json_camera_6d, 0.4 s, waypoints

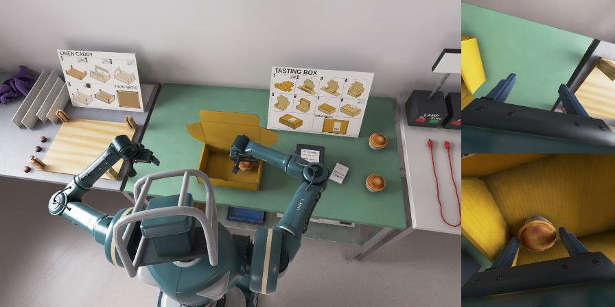R 68 37 1335, 13 34 93, -98 -11 17, 81. L -354 35 1263, 14 30 94, -98 -10 17, 87. Base. Camera 1220, -9 -50 -86
{"right": {"position": [0.068, 0.037, 1.335], "rotation": [-0.158, 0.936, -0.316, -0.979, -0.107, 0.172], "gripper": 0.081}, "left": {"position": [-0.354, 0.035, 1.263], "rotation": [-0.147, 0.948, -0.283, -0.980, -0.101, 0.173], "gripper": 0.087}, "base": [0.000, 0.000, 0.000]}

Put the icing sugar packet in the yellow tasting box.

{"right": {"position": [0.064, 0.005, 1.255], "rotation": [-0.158, 0.936, -0.316, -0.979, -0.107, 0.172], "gripper": 0.081}, "left": {"position": [-0.354, 0.035, 1.263], "rotation": [-0.147, 0.948, -0.283, -0.980, -0.101, 0.173], "gripper": 0.087}, "base": [0.000, 0.000, 0.000]}
